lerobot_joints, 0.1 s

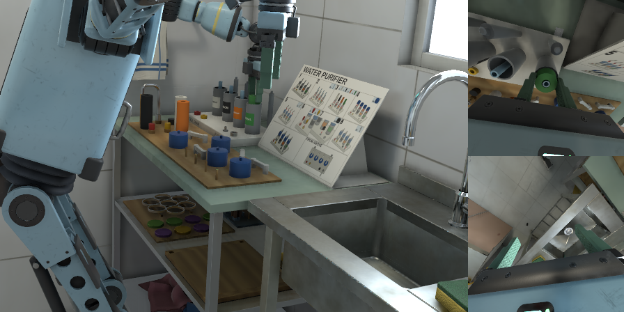R joints 9 110 27 126 -64 91 -112, 334 -371 353, -1 0 -100, 42 91 0, 110. L joints 114 55 -109 75 -83 76 31, 550 439 149, 0 -1 -100, 21 -98 1, 39. Torso joints 463. Base. Camera -30 -1491 543, 25 93 -28, 97 -24 6
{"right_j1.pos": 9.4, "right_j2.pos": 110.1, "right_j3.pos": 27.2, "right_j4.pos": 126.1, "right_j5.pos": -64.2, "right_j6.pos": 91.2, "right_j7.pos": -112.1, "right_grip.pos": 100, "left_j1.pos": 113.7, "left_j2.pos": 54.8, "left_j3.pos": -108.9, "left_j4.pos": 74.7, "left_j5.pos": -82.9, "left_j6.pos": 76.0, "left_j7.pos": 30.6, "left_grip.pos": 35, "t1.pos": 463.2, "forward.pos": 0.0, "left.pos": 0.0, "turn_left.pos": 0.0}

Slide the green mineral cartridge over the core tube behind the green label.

{"right_j1.pos": 9.3, "right_j2.pos": 110.1, "right_j3.pos": 27.2, "right_j4.pos": 126.1, "right_j5.pos": -64.2, "right_j6.pos": 91.2, "right_j7.pos": -112.1, "right_grip.pos": 100, "left_j1.pos": 113.1, "left_j2.pos": 54.6, "left_j3.pos": -108.9, "left_j4.pos": 74.4, "left_j5.pos": -83.0, "left_j6.pos": 75.5, "left_j7.pos": 30.5, "left_grip.pos": 47, "t1.pos": 463.2, "forward.pos": 0.0, "left.pos": 0.0, "turn_left.pos": 0.0}
